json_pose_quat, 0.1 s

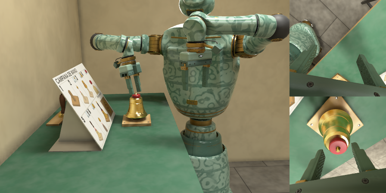R 435 -171 149, 0 22 -97, -100 -1 0, 54. L 528 143 217, -1 0 -100, 87 -50 -1, 80. Base. Camera 1435 454 417, -84 -48 -24, -49 87 -2
{"right": {"position": [0.435, -0.171, 0.149], "rotation": [0.079, -0.707, 0.699, 0.080], "gripper": 0.054}, "left": {"position": [0.528, 0.143, 0.217], "rotation": [0.004, -0.865, -0.501, 0.004], "gripper": 0.080}, "base": [0.000, 0.000, 0.000]}

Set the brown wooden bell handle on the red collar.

{"right": {"position": [0.438, -0.182, 0.170]}, "left": {"position": [0.527, 0.143, 0.217], "rotation": [0.005, -0.865, -0.501, 0.005]}}
